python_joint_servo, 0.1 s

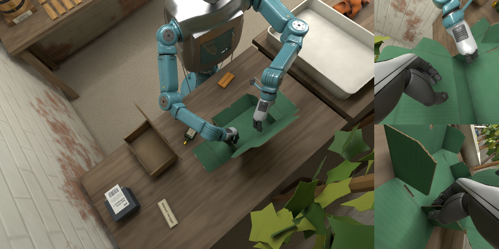R joints 60 28 -31 76 70 -83 -82, 620 -201 814, 36 -5 -93, -11 99 -9, 0, tips 14 38 124, 21 49 125, 4 49 123. L joints 100 5 -80 69 66 -61 6, 639 -67 954, 23 10 -97, -56 83 -5, 30, tips 15 -24 124, 21 -69 125, 3 -70 126. Torso joints 212. Base. Camera 855 -440 1927, -36 8 -93, 48 87 -11
right.servo_j([1.044, 0.483, -0.534, 1.324, 1.217, -1.442, -1.424])
right.gripper.move(0.000)
right.move_thumb(0.014, 0.038, 0.124)
right.move_index(0.021, 0.049, 0.125)
right.move_middle(0.004, 0.049, 0.123)
left.servo_j([1.745, 0.094, -1.388, 1.209, 1.147, -1.063, 0.109])
left.gripper.move(0.030)
left.move_thumb(0.015, -0.024, 0.124)
left.move_index(0.021, -0.069, 0.125)
left.move_middle(0.003, -0.070, 0.126)
torso.move(0.212)
base.move(0.000, 0.000, 0.000)

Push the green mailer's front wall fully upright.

right.servo_j([1.045, 0.475, -0.541, 1.294, 1.214, -1.440, -1.436])
right.move_thumb(0.020, 0.075, 0.104)
right.move_index(0.018, 0.026, 0.112)
right.move_middle(0.005, 0.039, 0.119)
left.servo_j([1.714, 0.174, -1.420, 1.485, 1.047, -1.091, 0.232])
left.gripper.move(0.031)
left.move_index(0.021, -0.070, 0.125)
left.move_middle(0.004, -0.070, 0.125)
